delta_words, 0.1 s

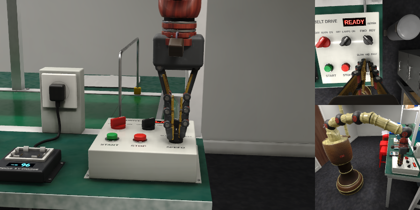R 42 238 782, 1 100 1, 100 -1 -6, 9. Camera 1076, 1 24 97, 100 -2 0

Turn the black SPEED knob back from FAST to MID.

R right 1 up 1 tipaway 0 open 13
